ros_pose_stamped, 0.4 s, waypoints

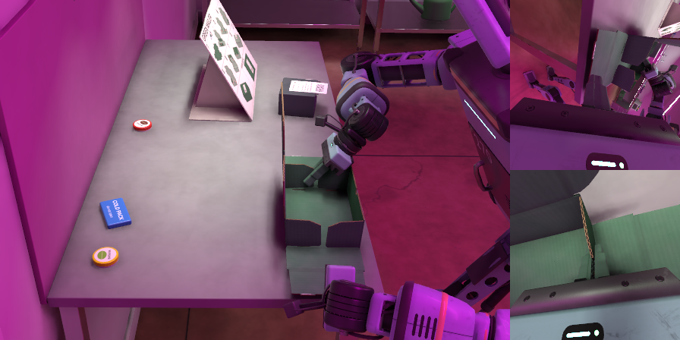R 488 -157 32, 63 -2 -77, -10 -99 -6, 3. L 513 267 57, -6 -79 -61, -9 -61 79, 0. Base. Camera 742 1122 888, -8 -84 -54, -100 8 2
right_pose: {position: {x: 0.4881, y: -0.1575, z: 0.0319}, orientation: {x: -0.940, y: 0.059, z: -0.336, w: 0.011}}
right_gripper: {position: 0.0025}
left_pose: {position: {x: 0.5134, y: 0.2670, z: 0.0571}, orientation: {x: 0.896, y: -0.054, z: -0.009, w: 0.440}}
left_gripper: {position: 0.0000}
base: {forward: 0.0000, left: 0.0000, turn_left: 0.000}

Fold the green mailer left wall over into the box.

right_pose: {position: {x: 0.4882, y: -0.1600, z: 0.0288}, orientation: {x: -0.937, y: 0.068, z: -0.340, w: 0.037}}
right_gripper: {position: 0.0000}
left_pose: {position: {x: 0.5132, y: 0.2792, z: 0.0415}, orientation: {x: 0.899, y: -0.047, z: -0.016, w: 0.434}}
